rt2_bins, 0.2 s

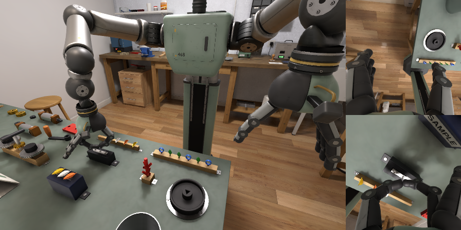R 587 -218 60, 0 0 -100, 65 -76 0, 0, tips 0 -10 129, 23 102 129, 0 6 131, -23 103 129. L 602 315 243, 0 0 -100, 0 -100 0, 126, tips 0 76 145, 23 -74 147, 0 -74 147, -23 -74 147. Base. Camera 912 215 454, -81 -33 -49, -37 93 -2

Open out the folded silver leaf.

0 126 128 128 130 128 103 255 128 127 127 128 126 129 128 126 126 128 127 129 128 128 128 128 128 128 0 128 128 128 128 128 128 128 128 128 128 128 128 128 128 128
